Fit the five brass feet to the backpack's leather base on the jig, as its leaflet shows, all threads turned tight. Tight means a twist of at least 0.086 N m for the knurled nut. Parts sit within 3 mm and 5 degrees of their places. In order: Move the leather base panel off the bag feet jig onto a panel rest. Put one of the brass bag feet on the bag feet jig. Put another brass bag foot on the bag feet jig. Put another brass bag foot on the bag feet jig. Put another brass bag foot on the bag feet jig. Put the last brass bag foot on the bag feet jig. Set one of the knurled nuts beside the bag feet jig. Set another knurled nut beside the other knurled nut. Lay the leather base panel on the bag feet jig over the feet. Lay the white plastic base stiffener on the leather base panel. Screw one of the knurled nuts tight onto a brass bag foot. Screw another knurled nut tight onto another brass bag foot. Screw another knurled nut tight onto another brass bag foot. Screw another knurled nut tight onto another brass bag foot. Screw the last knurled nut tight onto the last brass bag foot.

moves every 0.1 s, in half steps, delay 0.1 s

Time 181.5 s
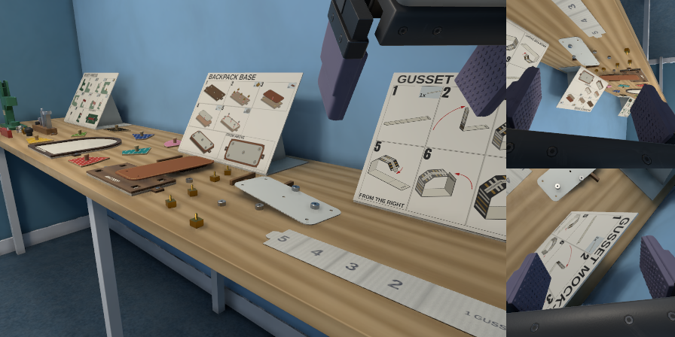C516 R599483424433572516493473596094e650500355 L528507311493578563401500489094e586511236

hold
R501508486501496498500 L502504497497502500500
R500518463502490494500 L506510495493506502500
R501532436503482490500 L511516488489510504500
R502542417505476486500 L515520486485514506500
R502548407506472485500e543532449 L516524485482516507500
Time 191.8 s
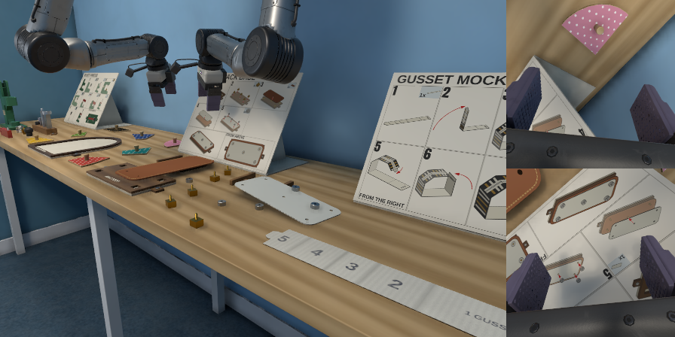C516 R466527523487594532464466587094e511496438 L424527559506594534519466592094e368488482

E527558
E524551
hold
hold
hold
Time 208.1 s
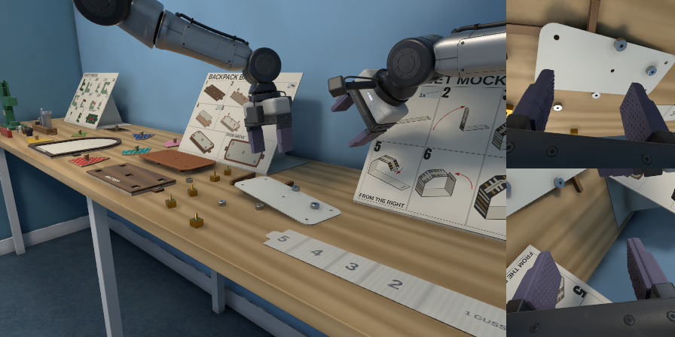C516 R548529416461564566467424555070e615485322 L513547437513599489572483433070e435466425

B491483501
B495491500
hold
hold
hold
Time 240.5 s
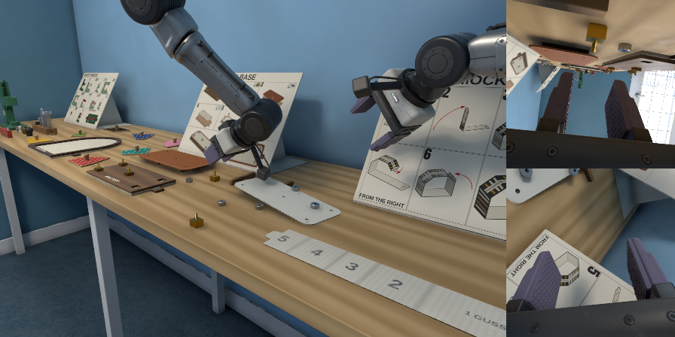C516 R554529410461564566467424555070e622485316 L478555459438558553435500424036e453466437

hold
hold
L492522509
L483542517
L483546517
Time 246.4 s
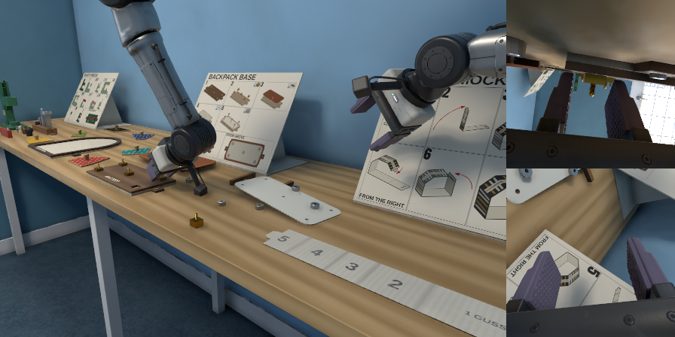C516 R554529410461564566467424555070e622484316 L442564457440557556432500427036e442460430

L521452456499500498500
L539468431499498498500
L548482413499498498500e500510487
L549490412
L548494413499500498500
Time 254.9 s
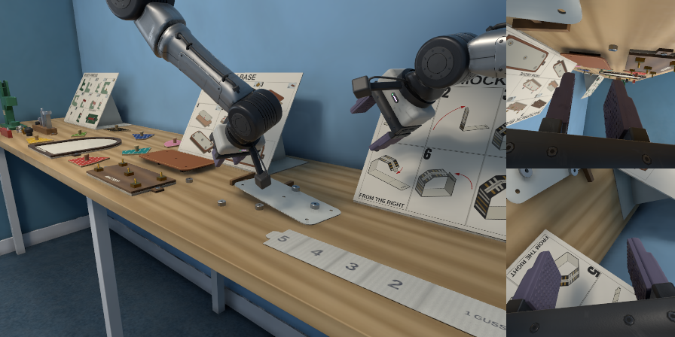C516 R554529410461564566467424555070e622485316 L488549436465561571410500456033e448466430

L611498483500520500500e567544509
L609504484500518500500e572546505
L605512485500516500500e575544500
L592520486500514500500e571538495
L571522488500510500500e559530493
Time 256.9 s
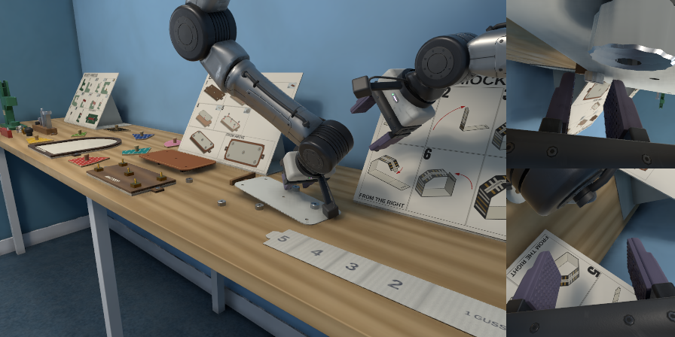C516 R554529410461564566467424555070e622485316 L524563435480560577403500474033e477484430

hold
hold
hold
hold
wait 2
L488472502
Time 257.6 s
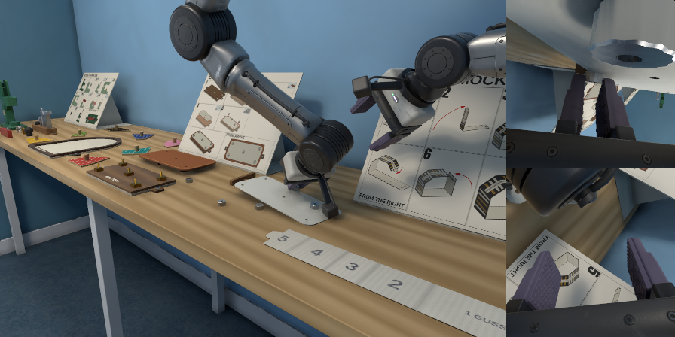C516 R554529410461564566467424555070e622485316 L524563435480560577403500474016e477484430

L471448503500498500500
L437458508500494500500e444466518
L410482510500490500500e435464510
L397496511500490500500e430462501
L394502510500490500500e434462495
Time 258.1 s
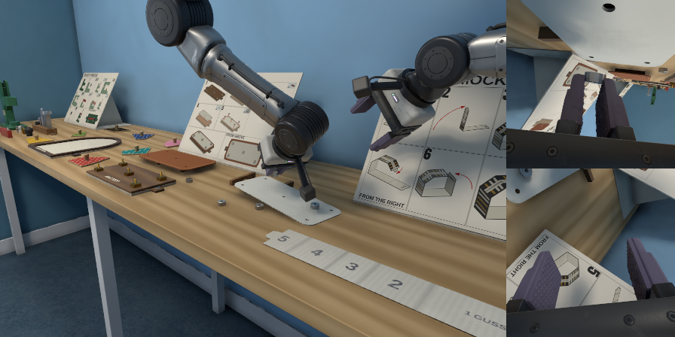C516 R554529410461564566467424555070e622485316 L509555437476561576405500470016e466477433

L395504512500490500500e438462494
L395506512500490500500e441462492
L395506512500490500500e447462490
L395510512500492500500e453464490
L400516511500494500500e463470490
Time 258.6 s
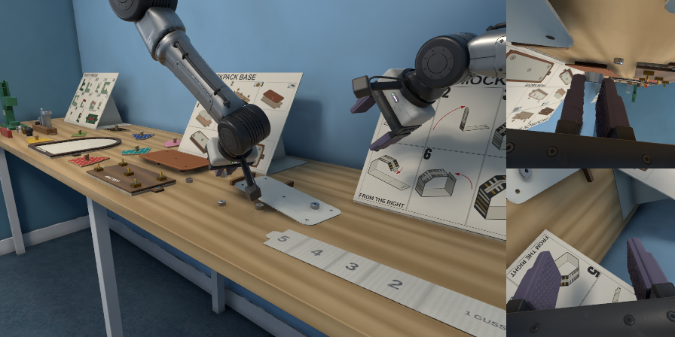C516 R554529410461564566467424555070e622485316 L480556440469560574408501461016e449467431

L407524510500494500500
L430530506
L456534503498498501500
L480530501
L494522499
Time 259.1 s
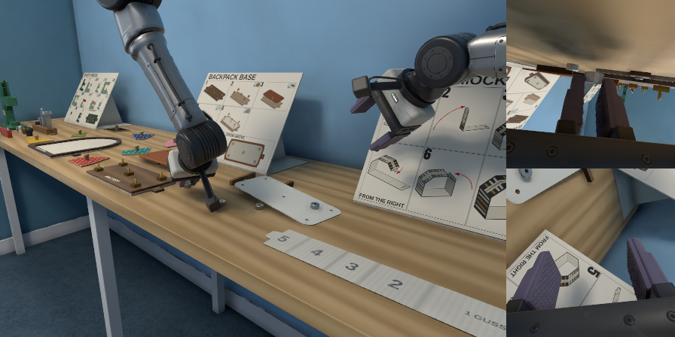C516 R554529410461564566467424555070e622485316 L461564442467560572409500458016e444463428

L500512500
hold
hold
L501500502500500500518
hold
hold
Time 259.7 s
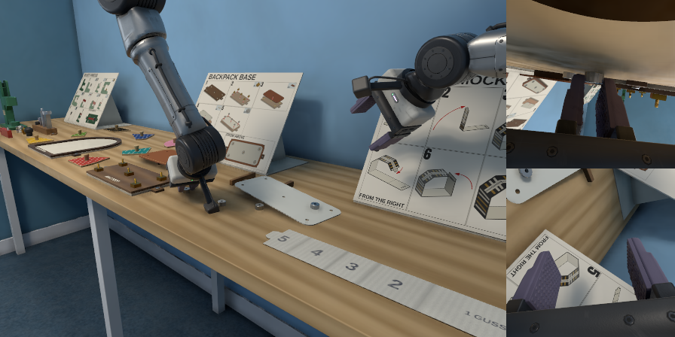C516 R554529410461564566467424555070e622485316 L461566442466561572409500458016e445465427

L500500500
hold
hold
hold
hold
L503468497
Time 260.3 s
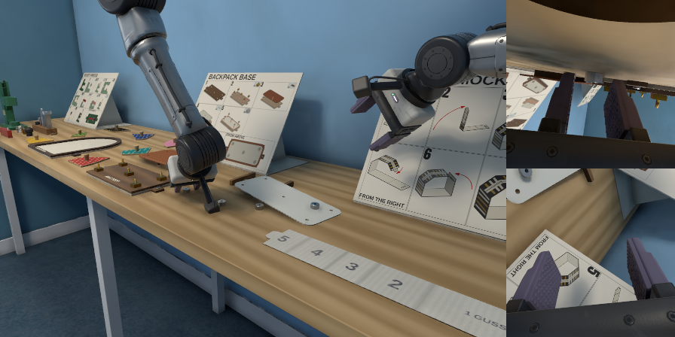C516 R554529410461564566467424555070e622485316 L461566442466561572409500458034e445465427

L513440494500504500500
L540440482500514500500e482474510
L572456468500524500500e502498509
L593474459502528499500
L598486455500532500500e520530486
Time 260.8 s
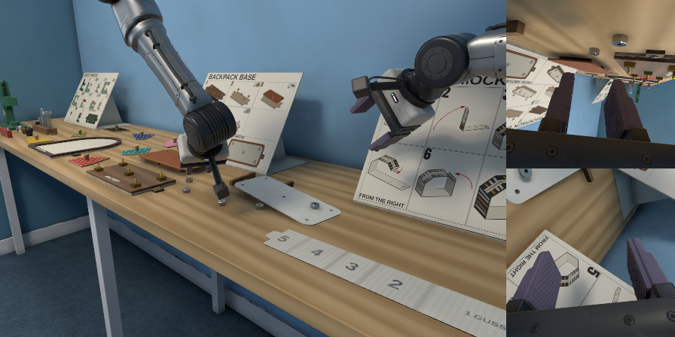C516 R554529410461564566467424555070e622485316 L472554437476561575405500469034e441460429

L599492454500532500500e526536484
L601492452500532500500e532538489
L601492455499532498500e529536481
L599492454499532498500e529536481
L598494452500532500500e541538489
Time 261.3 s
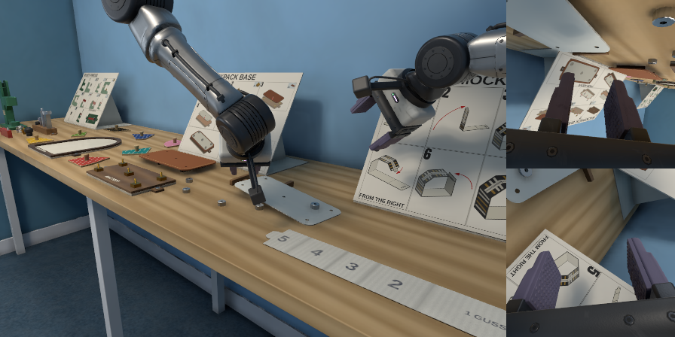C516 R554529410461564566467424555070e622485316 L499551425499561579400500498034e448469425

L599498454500530500500e551540496
L597506453500526500500e550542482
L592514454500524500500e545542470
L579518460499518498500
L561518470499512498500
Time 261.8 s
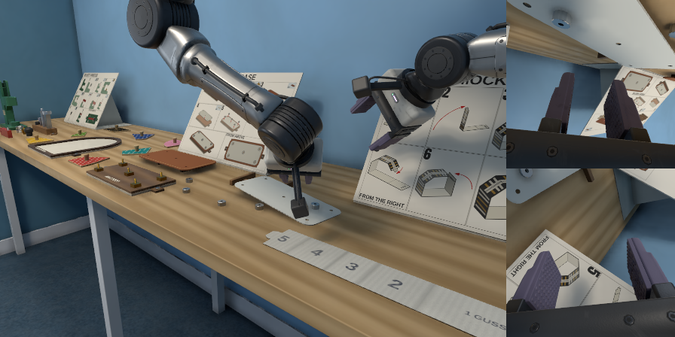C516 R554529410461564566467424555070e622485316 L525553412518561577403500524034e461480420

L534512485500506500500
hold
hold
hold
L503522510
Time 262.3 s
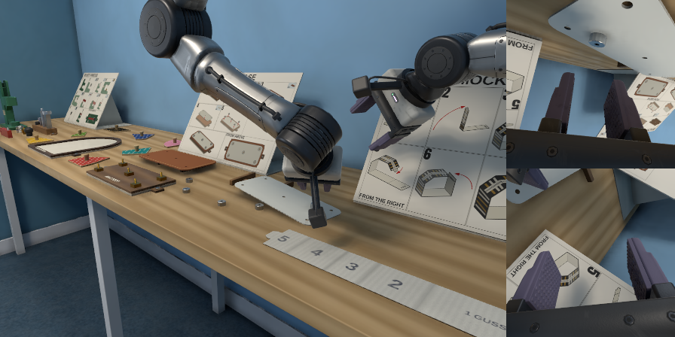C516 R554529410461564566467424555070e622485316 L532555409521561576404500527034e467485418

L504544520
L506548523
L505538519
L503522510
hold
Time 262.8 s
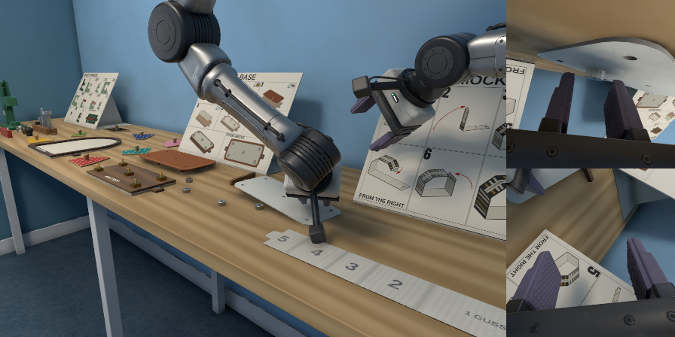C516 R554529410461564566467424555070e622485316 L533565414522561576404500527034e470486418

hold
L499498498497500500475
hold
L500500500500500500500
hold
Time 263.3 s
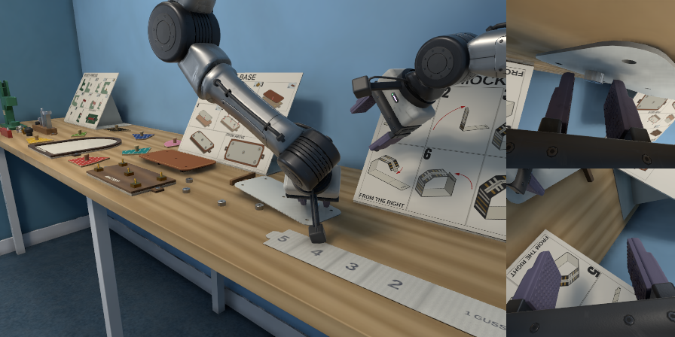C516 R554529410461564566467424555070e622485316 L533565414522562575404501527030e470486418

hold
hold
hold
hold
L491470502500498500500e485490513
L477442504500492500500e467480517
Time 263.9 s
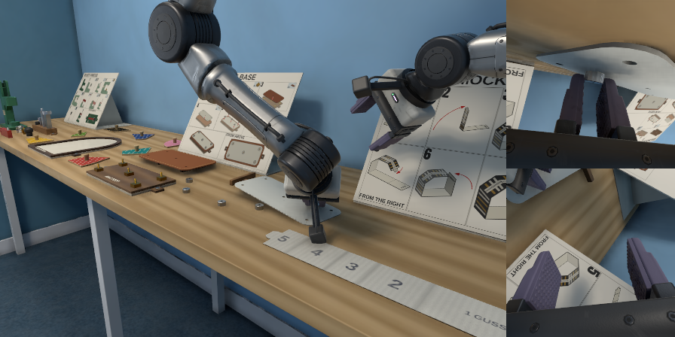C516 R554529410461564566467424555070e622485316 L533564414521562576404500527017e471486418

L445448509501480502500
L417470512501470502500
L401490512500464500500
L398500515502462499500
L398502515501462502500e457474489
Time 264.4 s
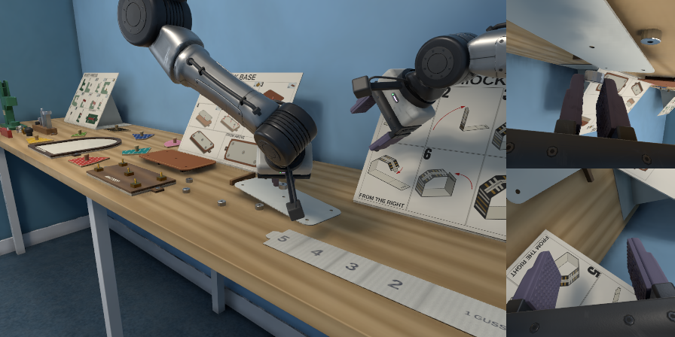C516 R554529410461564566467424555070e622485316 L513555417503562578400500503017e458480418

L399502514501462502500e458472493
L399504514500462500500e458472491
L397504511500464500500e458470491
L395504512500464500500
L395508515500464500500
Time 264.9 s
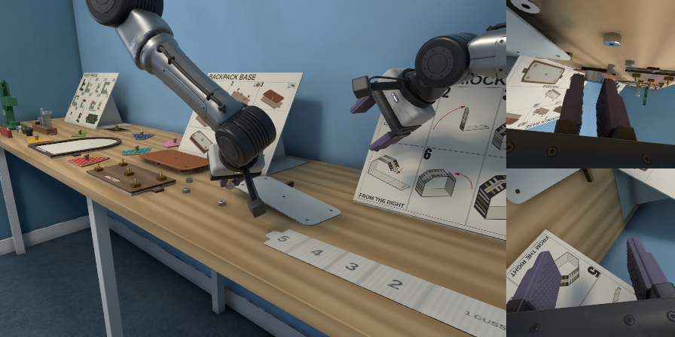C516 R554529410461564566467424555070e622485316 L485556420476562575405500469017e446472415

L394516513498468501500
L400524511498474501500
L424530509500482500500
L451534507500490500500
L476532502
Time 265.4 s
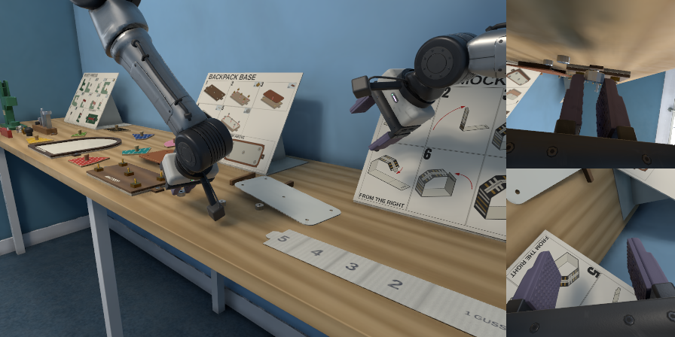C516 R554529410461564566467424555070e622485316 L460562423458562567415500447017e438466412

L494524499
L502514499
hold
hold
hold
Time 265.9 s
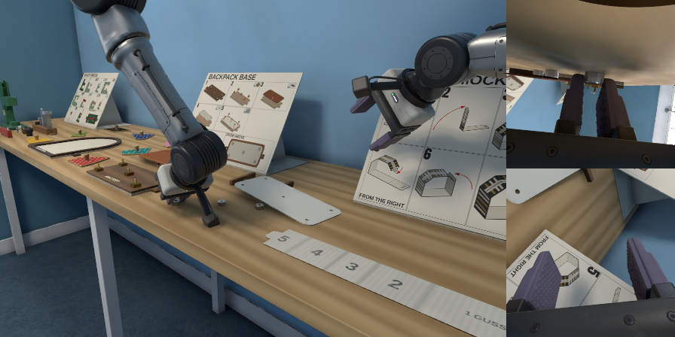C516 R554529410461564566467424555070e622485316 L459566423457562566416500446017e440468411

L502500499500500500517
hold
hold
hold
hold
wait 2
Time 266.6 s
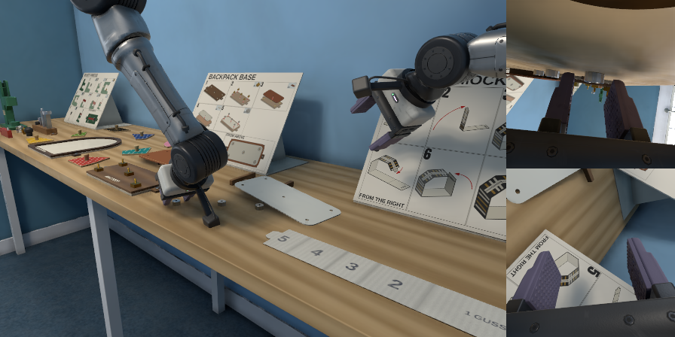C516 R554529410461564566467424555070e622485316 L459566423457562566416500446034e440468411

hold
L501466502497496497500e483476514
L506432501494490492500
L514418501485474479500
L530420498476456462500
L540430501477448451500
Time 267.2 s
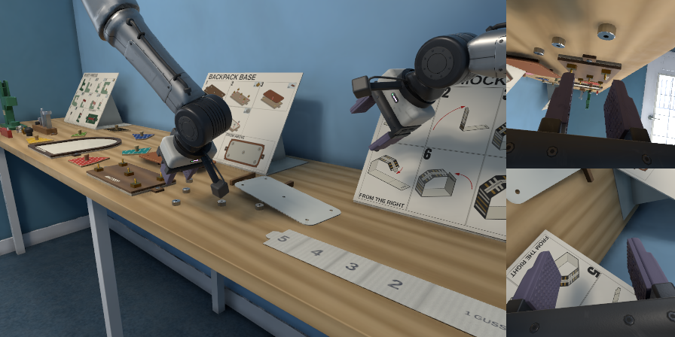C516 R554529410461564566467424555070e622485316 L461552423457572554425504434034e433459414

L543442501484446446500
L541448499491444445500
L544450503499444446500
L548454504505444446500
L549458506510444450500
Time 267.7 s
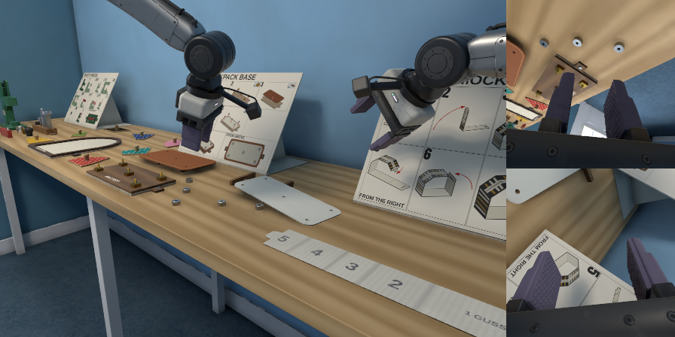C516 R554529410461564566467423555070e622485316 L473537423479593530474524406034e423440415

L548470507512452459500
L543482508511464470500
L528492505507480484500
hold
hold
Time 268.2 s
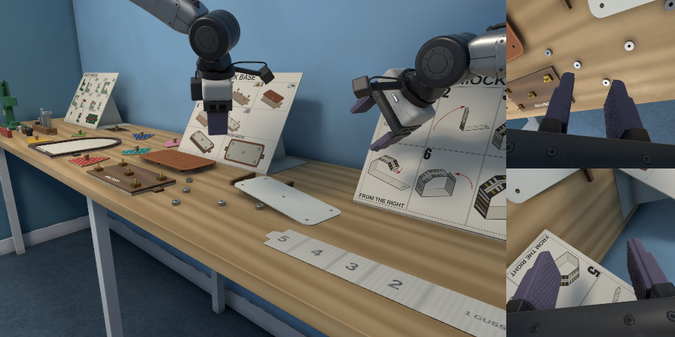C516 R554529410461564566467424555070e622485316 L483531425495594533515534407034e421437413

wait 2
R495502497497500500500
R480508491492496499500e496506511
R461514481483494498500e494514524
R446520470476490494500e491520533
R436522457470486489500e489522543
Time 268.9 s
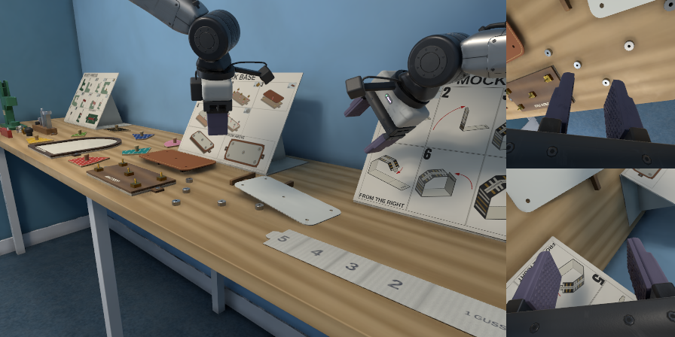C516 R550531408460569560465428559070e621486319 L483531425495594533514534407034e421437413

R434522446466484484500e485524551
R440522438466482481500e485524554
R454520432467480476500e486522556
R468516433471478472500e488520557
R480512441478480471500e488516551
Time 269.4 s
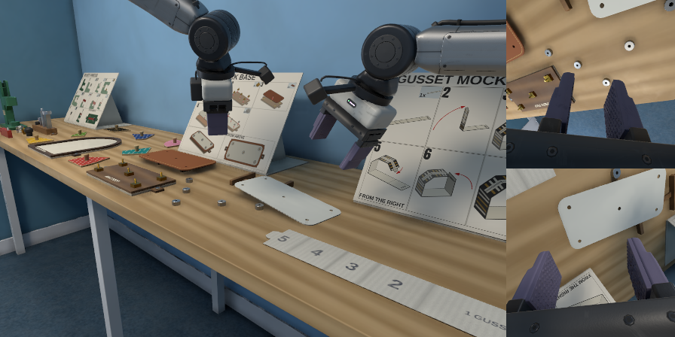C516 R534537393466589531445455570070e617492332 L483531425495594533514534407034e421437413

R493510451483484473500e490512545
R500508463486488477500e493508535
R502504477493492485500e495506522
R501502489496496493500
hold
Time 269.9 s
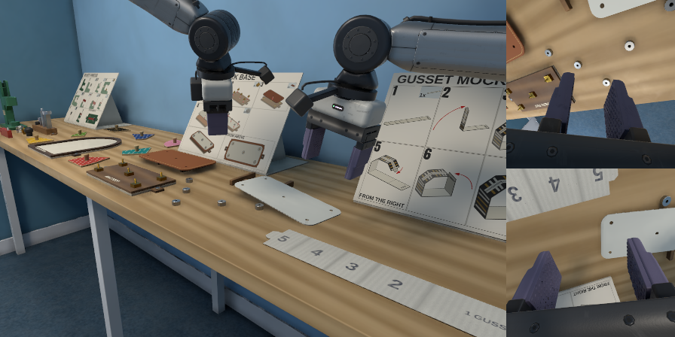C516 R532539381484598515429478567070e615495342 L483531425495594533514534407034e421437413

hold
hold
B502502500
B505508500
B509516500
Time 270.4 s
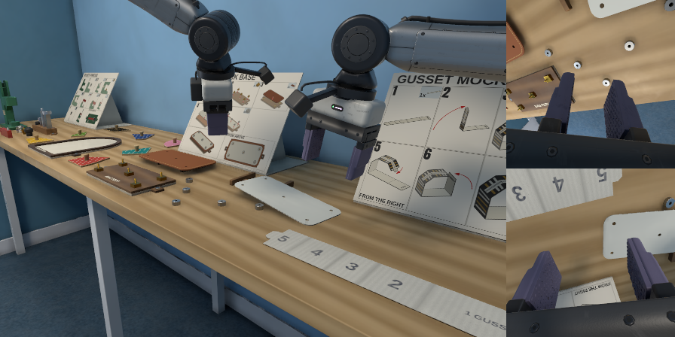C516 R532539381485598514428479566070e614495343 L483531425495594533514534407034e421437414

B513523500
B518530500
B522536501
B525541501
B528546500
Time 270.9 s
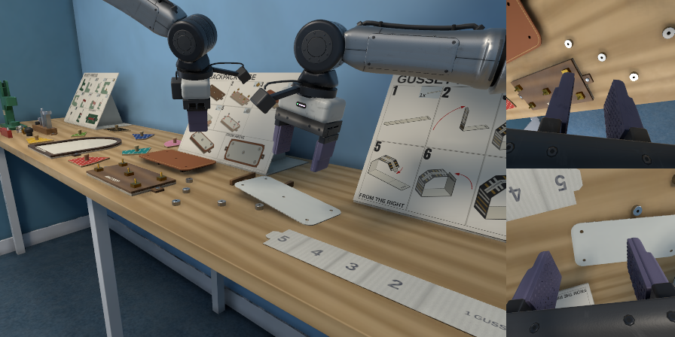C516 R519539394485598514428479566070e603495353 L469531438495594533514534407034e409437424

B530551500
B532555501
B534558501
B535559500
B536560500
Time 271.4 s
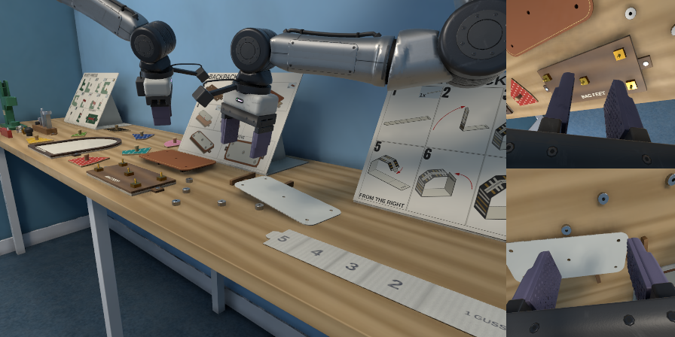C516 R493539417485598514428479566070e579495376 L444531461495594533514534407034e385437446

B536560501
B536559501
B534557500
B533555500
B531550501
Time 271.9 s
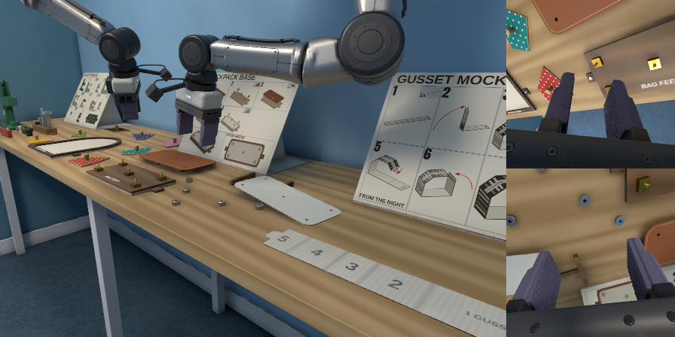C516 R466539443485598514428479566070e551495402 L417531487495594533515534407034e357437472

B528547501
B525542500
B522536500
B518530500
B514523500
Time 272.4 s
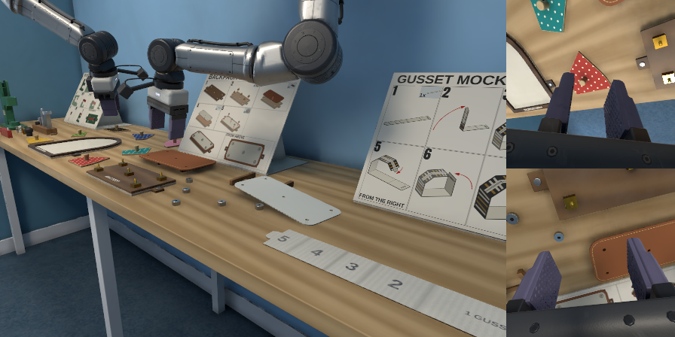C516 R446539462485598514428479566070e530495422 L397531505495594534515534407034e336437492

B509516500
B505508500
hold
hold
hold
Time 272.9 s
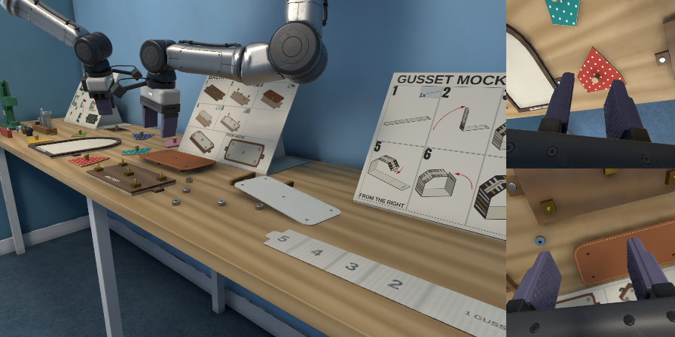C516 R442539466485598514428479566070e524495428 L392531510495594533515534407034e330437498

hold
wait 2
R500500500
hold
hold
E493500
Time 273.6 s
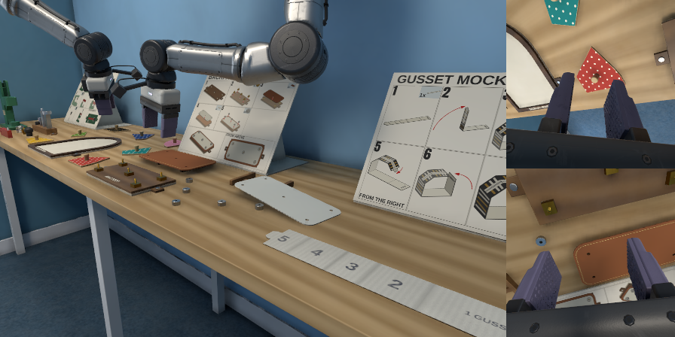C516 R442539466485598514428479566070e524495428 L392531510495594533515534407034e330437498

E471500
E438500
E407500
E388500
E388500
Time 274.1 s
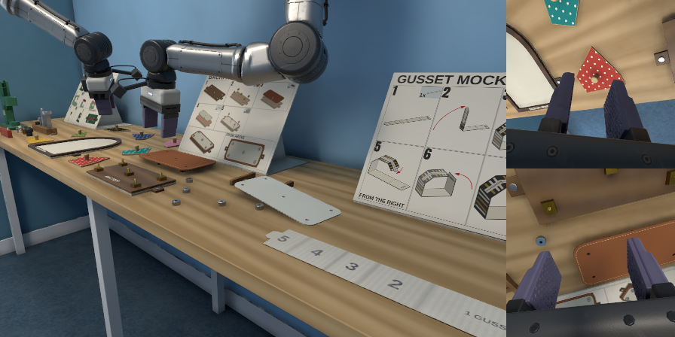C516 R442539466485598514428479566070e524495428 L392531510495594533515534407034e330437498

E406500
E440500
hold
hold
hold
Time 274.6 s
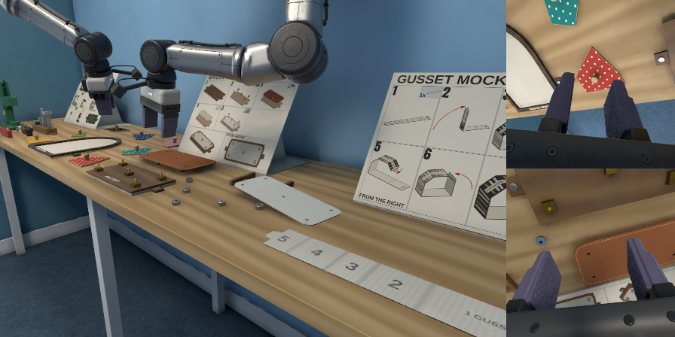C516 R442539466485598514428479566070e524495428 L392531510495594533515534407034e330437498

hold
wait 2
R497512487500500500512 L506516481488484498540
R492526472 L513534460473468494540
R491540457 L519550439462454488540
R487548452 L523560427457444481540
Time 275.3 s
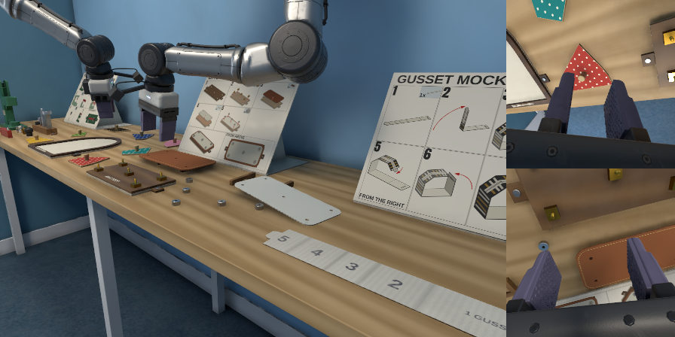C516 R441542463485598514428479566070e524495427 L393535506494597523526524407035e331440498

R486552450 L527570420458442477538
R487550452500502500500e492496490 L529576418460444475500
R489542463 L527570430472458480500
R493532476 L521556449485474485500
R497516487 L512532474493488492500
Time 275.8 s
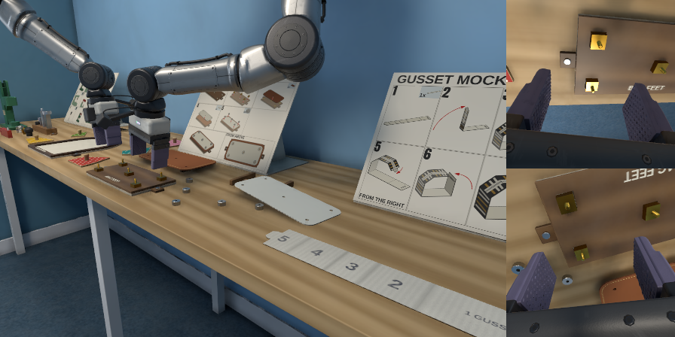C516 R438555451485598514428479567082e521493423 L401553485511599488569484429080e336452494

hold
R502500502 L500500502
hold
hold
R500500500
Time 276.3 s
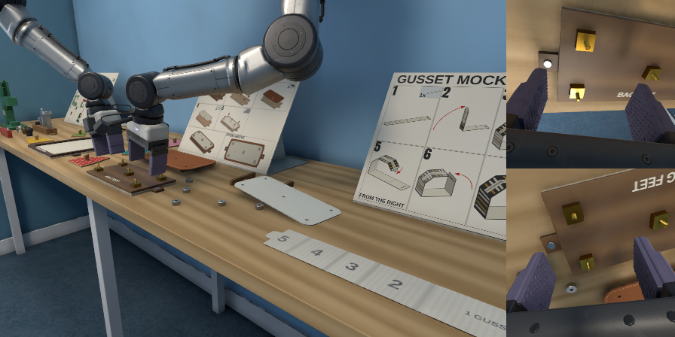C516 R437557449485598514428479567082e521493422 L402558482515598486572480434082e338454492

hold
hold
R514498523 L514496523
R529494549498500500500 L529494549
R542492572e529512535 L542492572
R545492579498500498500e532512541 L546490581502502500500
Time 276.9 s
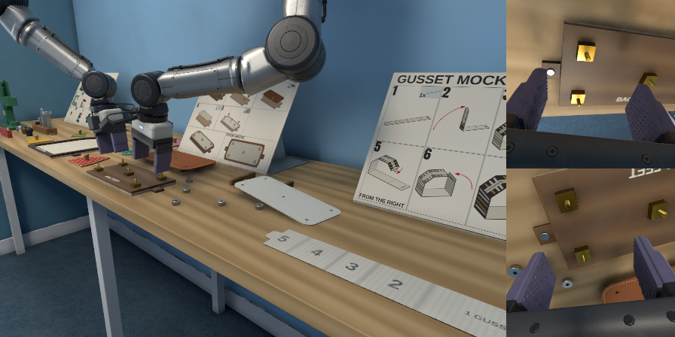C516 R440557454485598514428480567082e523494424 L405557487515598486572480433082e339455494

R548494584e532512543 L550492584502502502500
R547496586498502500500e529510545 L550496584
R550504584498502498500e529508547 L550502582
R544510581e525506548 L546508581502500500500
R539514569 L541514570
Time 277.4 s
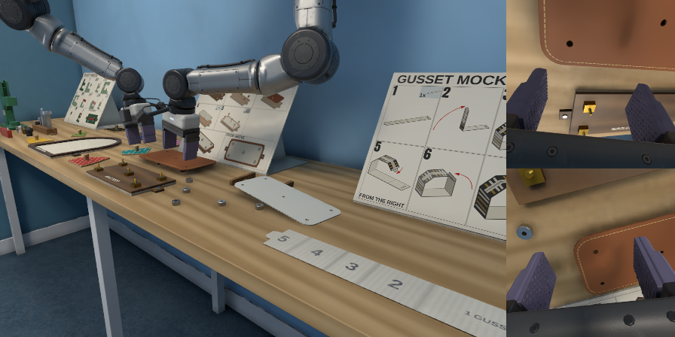C516 R453556477487598512429482568082e532497436 L418556509514598487571481433082e347461505

R530514551 L532514554
R517510526498500500500 L517510528
hold
hold
hold
